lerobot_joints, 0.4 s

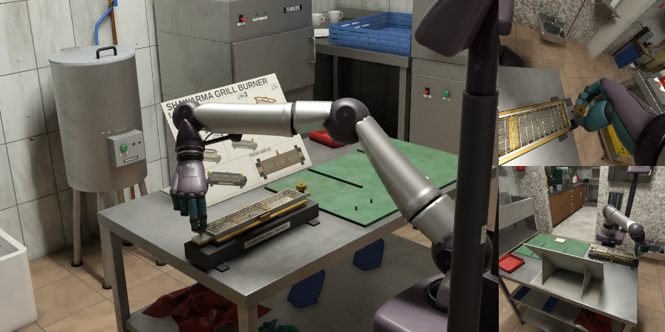R joints -9 52 44 47 3 98 -101, 502 327 102, 0 0 -100, -80 60 0, 19, tips 14 29 125, 23 62 125, 6 63 126, -10 43 55, -22 42 51. Torso joints 478. Base. Camera -659 1035 751, 75 -55 -36, -60 -80 -5
{"j1.pos": -9.5, "j2.pos": 51.8, "j3.pos": 43.6, "j4.pos": 47.2, "j5.pos": 3.5, "j6.pos": 98.1, "j7.pos": -100.9, "grip.pos": 19, "thumb_x.pos": 13.6, "thumb_y.pos": 28.5, "thumb_z.pos": 124.5, "index_x.pos": 23.4, "index_y.pos": 61.8, "index_z.pos": 125.4, "middle_x.pos": 6.2, "middle_y.pos": 62.7, "middle_z.pos": 125.9, "ring_x.pos": -10.1, "ring_y.pos": 43.3, "ring_z.pos": 55.5, "little_x.pos": -22.1, "little_y.pos": 41.7, "little_z.pos": 50.6, "t1.pos": 477.9, "forward.pos": 0.0, "left.pos": 0.0, "turn_left.pos": 0.0}

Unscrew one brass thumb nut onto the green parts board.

{"j1.pos": -4.8, "j2.pos": 47.1, "j3.pos": 43.9, "j4.pos": 50.3, "j5.pos": 6.2, "j6.pos": 97.4, "j7.pos": -97.2, "grip.pos": 4, "thumb_x.pos": 13.3, "thumb_y.pos": 38.7, "thumb_z.pos": 122.2, "index_x.pos": 22.7, "index_y.pos": 58.4, "index_z.pos": 124.4, "middle_x.pos": 6.0, "middle_y.pos": 56.3, "middle_z.pos": 123.4, "ring_x.pos": -10.2, "ring_y.pos": 43.5, "ring_z.pos": 55.4, "little_x.pos": -21.7, "little_y.pos": 41.7, "little_z.pos": 50.9, "t1.pos": 478.0, "forward.pos": 0.1, "left.pos": 0.0, "turn_left.pos": 0.0}
